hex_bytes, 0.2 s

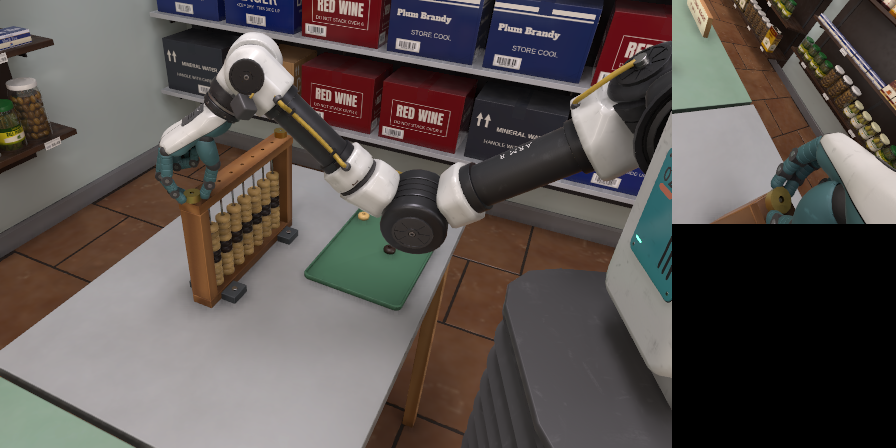R -203 420 686, 1 100 -1, -99 0 -17, 18, tips 14 31 124, 24 64 125, 7 64 125, -10 40 62, -21 39 56. Base. Camera 650, 3 57 82, 100 -4 0

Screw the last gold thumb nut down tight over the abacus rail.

8028058037F37FAD57F6C80D8067F98008008008008008008007FF7F47FE8007F4800800800
